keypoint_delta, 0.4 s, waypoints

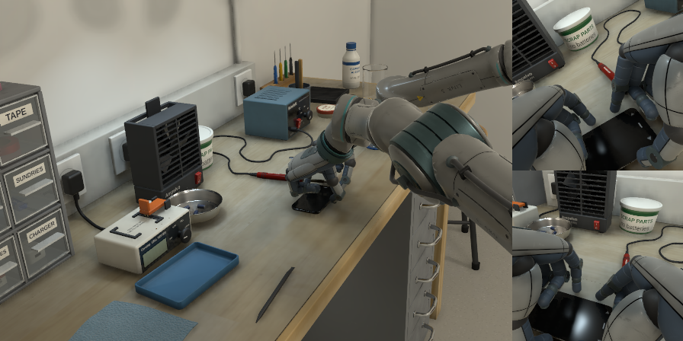R 103 516 1098, -28 82 -50, -87 0 49, 31, tips 15 13 122, 15 82 123, 6 36 87, -8 31 78, -18 32 70. L 84 525 1061, 12 97 19, 87 -1 -49, 38, tips 15 -9 115, 15 -87 116, 6 -37 87, -9 -31 78, -18 -32 70. Camera 538, -2 40 92, 100 6 0

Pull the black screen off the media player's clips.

R500505500504499498496499503t500501500i500500500m500500499r500500499l501500500 L500504500504499498496499502t500500500m500500500r500500500l500500500
